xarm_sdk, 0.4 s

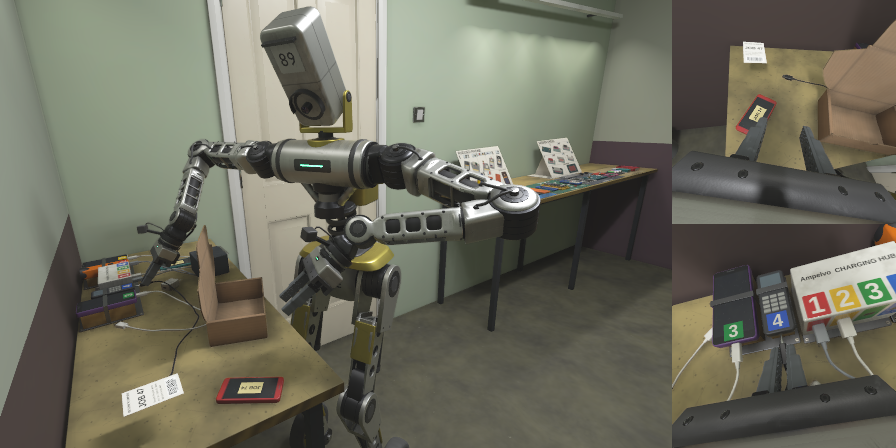R 355 -463 58, 55 -27 -79, -44 -90 0, 9. L 383 119 154, 54 -54 -64, -71 -71 0, 46. Base. Camera 892 573 523, -80 -52 -29, -53 85 -3
right.set_servo_cartesian([354.9, -462.9, 58.0, 180.0, -38.0, -25.9])
right.set_gripper_position(66)
left.set_servo_cartesian([382.8, 119.4, 154.4, 179.7, -50.0, -44.8])
left.set_gripper_position(358)
base.move(0.0, 0.0, 0.0)

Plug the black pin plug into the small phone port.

right.set_servo_cartesian([362.6, -466.7, 58.0, 179.9, -38.0, -25.9])
right.set_gripper_position(0)
left.set_servo_cartesian([382.7, 119.5, 154.5, 179.7, -50.0, -44.8])
base.move(0.2, -0.1, 0.0)
